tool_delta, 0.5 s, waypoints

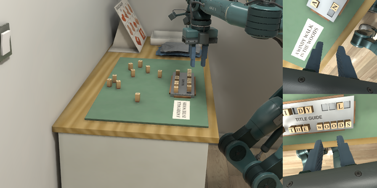R 207 426 1573, 0 100 -1, 0 1 100, 27. L 203 413 1363, 0 100 -1, 98 0 21, 27. Base. Camera 562, 1 36 93, 100 -2 0

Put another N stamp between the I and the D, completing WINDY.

R500501500500500500500 L501500500500500500500 B503517555
